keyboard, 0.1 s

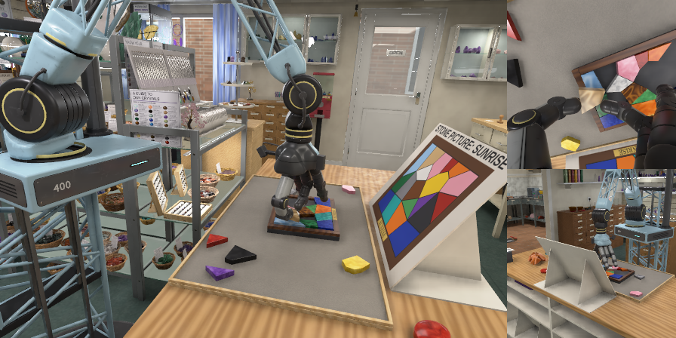R 108 320 684, 2 100 2, 56 -2 83, 30, tips 0 -29 158, 30 114 166, 0 24 160, -30 116 164. Camera 383, 1 30 95, 100 -4 0

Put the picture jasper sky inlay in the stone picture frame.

> a2 f1 w11 q6 x15
